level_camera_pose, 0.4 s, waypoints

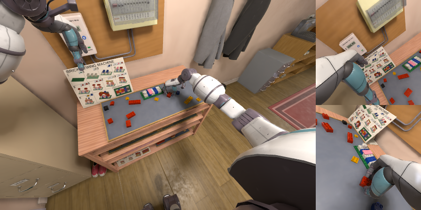R 100 692 676, -1 100 0, -88 0 47, 30, tips 22 33 153, 34 83 155, 9 83 155. L -324 248 457, 0 100 0, 33 0 -94, 119, tips 22 14 152, 30 -130 154, 6 -130 154. Camera 1497, 0 78 62, 100 0 0
R525673419499600500412500547030t500500500i500500500m500500500 L419562364500600500533500406119t500500500i500500500m500500500

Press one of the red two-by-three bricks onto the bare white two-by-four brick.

R524672419499600500412500547011t503536487i498482494m499483493
